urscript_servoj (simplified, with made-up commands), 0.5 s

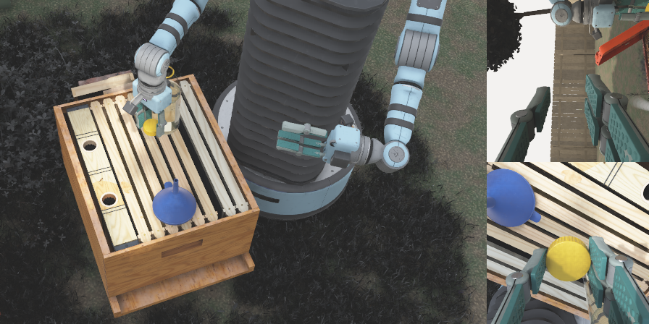R joints 35 7 42 6 -77 -168, 454 -268 609, 0 0 -100, -30 -95 0, 42. L joints 34 9 31 103 -86 -25, 484 69 807, 24 -97 5, 2 -5 -100, 36. Torso joints 274. Camera 1359 176 1909, -57 -12 -82, -37 92 12
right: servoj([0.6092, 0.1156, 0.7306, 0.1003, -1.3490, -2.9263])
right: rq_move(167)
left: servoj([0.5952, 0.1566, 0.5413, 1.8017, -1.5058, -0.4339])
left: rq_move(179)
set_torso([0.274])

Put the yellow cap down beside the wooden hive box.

right: servoj([0.6024, 0.1168, 0.7617, 0.1017, -1.3743, -2.9243])
right: rq_move(187)
left: servoj([0.5749, 0.1582, 0.6005, 1.8026, -1.4951, -0.3965])
set_torso([0.222])
